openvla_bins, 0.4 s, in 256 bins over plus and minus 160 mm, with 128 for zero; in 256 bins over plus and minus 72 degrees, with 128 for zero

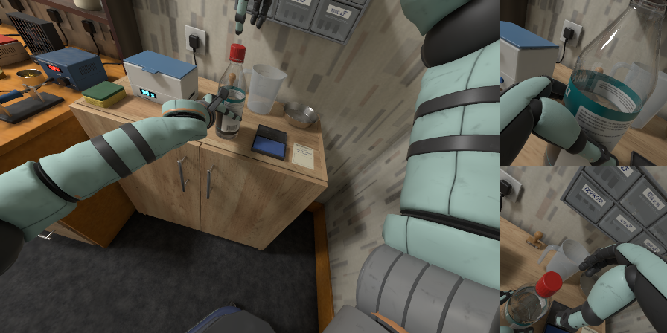R -2 -274 320, -28 52 81, 44 -68 59, 60, tips 13 3 104, 20 75 105, 5 76 105. L -60 -168 491, 64 -4 77, 57 70 -43, 77, tips 13 8 104, 17 -82 106, 4 -81 106. Camera 360, 21 -63 -74

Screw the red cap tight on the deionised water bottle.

144 148 108 148 123 138 191 128 128 128 128 128 128 128 128 128 128 128 128 128 128 128 255 127 137 123 129 118 123 128 119 123
